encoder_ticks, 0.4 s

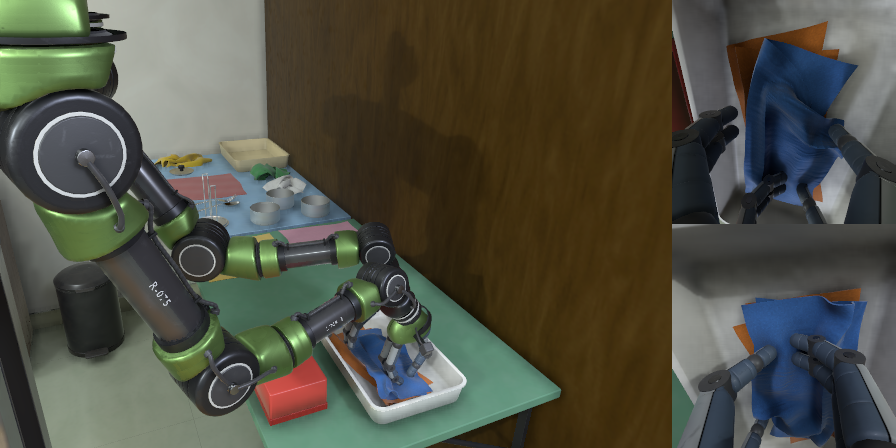R joints -18 16 82 -13 -61 -160, 612 -74 823, -1 0 -100, -100 0 1, 15, tips 0 -17 145, 12 15 146, -12 15 146. L joints -21 25 73 -9 -74 -159, 596 32 837, -26 1 -97, 97 0 -26, 100, tips 0 59 145, 12 -58 146, -12 -58 146. Torso joints 643. Base. Camera 125 -785 1523, 38 83 -40, 91 -40 3
1848,2232,2985,1904,1353,231,15,0,-17,145,12,15,146,-12,15,146,1813,2332,2879,1944,1201,238,100,0,59,145,12,-58,146,-12,-58,146,643,0,0,2048

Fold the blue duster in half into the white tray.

1848,2232,2982,1905,1355,231,17,0,-18,145,12,16,147,-12,15,146,1805,2339,2866,1942,1204,246,101,0,60,145,12,-58,147,-12,-58,146,643,0,0,2048
